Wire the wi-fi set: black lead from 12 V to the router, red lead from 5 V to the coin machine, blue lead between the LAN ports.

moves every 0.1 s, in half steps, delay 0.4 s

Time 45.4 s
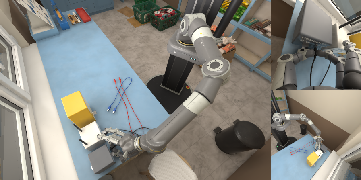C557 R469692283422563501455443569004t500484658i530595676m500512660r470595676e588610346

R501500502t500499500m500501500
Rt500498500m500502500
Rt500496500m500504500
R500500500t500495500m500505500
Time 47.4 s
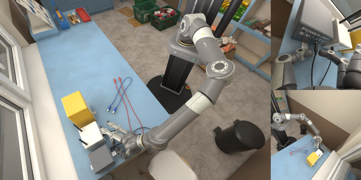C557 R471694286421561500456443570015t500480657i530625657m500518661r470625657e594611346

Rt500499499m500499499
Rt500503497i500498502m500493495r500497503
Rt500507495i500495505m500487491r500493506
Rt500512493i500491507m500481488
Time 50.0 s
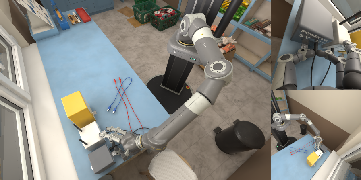C557 R470694285421561500456443570002t500485657i530595676m500511660r470594676e593611346

Rt500512493i500503499m500481488r500503499
Rt500505497i500513493m500491494r500514493
R502498500t500497500i500525485m500503499r500520489
Rt500494501i500521487m500507500r500521487
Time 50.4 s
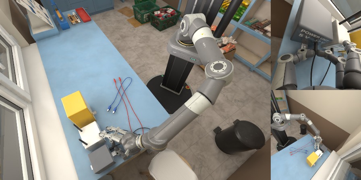C557 R471693285421561500456443570002t500485657i530594676m500511660r470594676e593611346

Rt500494501i500515490m500508500r500517488
Ri500510492m500507501r500512490
Rt500498500m500503500
hold
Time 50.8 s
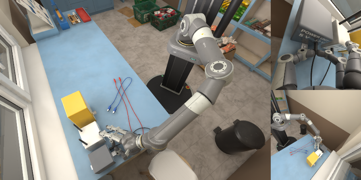C557 R471693285421561500456443570004t500484658i530611667m500512660r470609669e593611346

Rm500499500
hold
hold
R519488504t500497500m500503500
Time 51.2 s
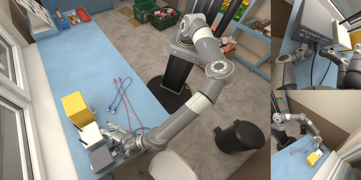C557 R471693285421561500456443570016t500480658i530624658m500519660r470623658e593611346

R539474517500504500500
R545466547496518499500
R533468579493536496500
R510478599491546496500
R491486609488550497500
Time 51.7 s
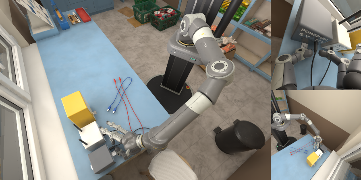C557 R474692286421561500456443570018t500478658i530625657m500519660r470624657e598608346

R482492613488552497500
R478492612488552497500
R478494612488554499500
R478496612489554502500
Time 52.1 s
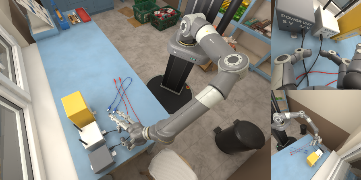C557 R479686304424563517476449582022t500477658i530625657m500521660r470624657e604603347

R478500612489554504500
R478504614489554504500
R478506614491552504500
R478510612490552506500
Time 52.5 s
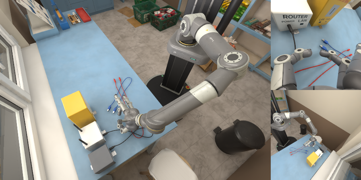C557 R475684329436567538509458590022t500476658i530625657m500521660r470624657e599601347

R481512610490552508500
R481514610492552508500
R478514612492552508500
R479514608493550511500
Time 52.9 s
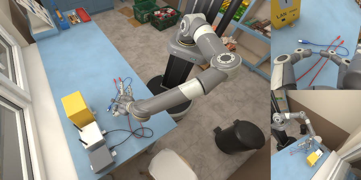C557 R471685354452569554546467583022t500476658i530625657m500521660r470624657e590603346

R483512592496542509500
R487510573496534507500
R490506551497524505500
R494502534500514502500
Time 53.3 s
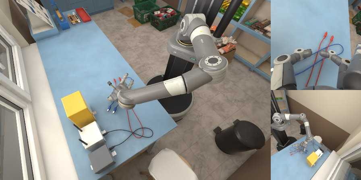C557 R466688379471570565577477560022t500476658i530625657m500521660r470624657e577607346

R498500516
R499500504500502500500
hold
hold
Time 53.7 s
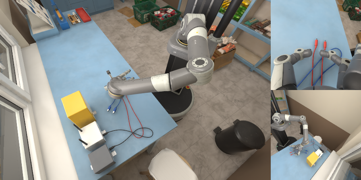C557 R464690394483571568590483541022t500476658i530625657m500521660r470624657e569609347

R498508508
R496516519500500502500
R494524527500502502500
R491526531
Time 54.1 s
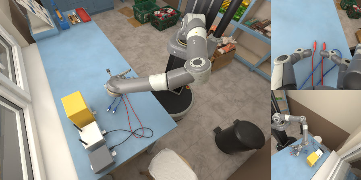C557 R464690395484571569590483539022t500476658i530625657m500521660r470624657e569610347

R491524529
R493518521500500500500
R495512511
R496508507
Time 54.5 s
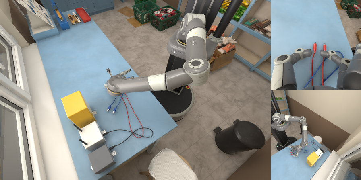C557 R463694399484571569591483538022t500476658i530625657m500521660r470624657e566612348

hold
hold
hold
R493502496
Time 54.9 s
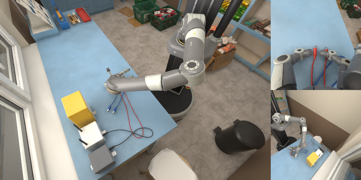C557 R461698403484571569591483538022t500476658i530625657m500521660r470624657e564614348

R481502492
R476502490
R476504490
Rt500502500i500499500m500498499r500500501
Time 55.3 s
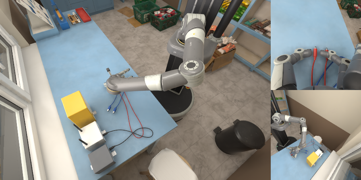C557 R461698404484571569591483538021t500477658i530625657m500521660r470624657e564615348

R504504501t500503500i500496504m500495498r500497503
R511504505t500504499i500493506m500493497r500493506
Rt500504499i500492506m500494497r500493506
Rt500504499i500491507m500495498r500492506
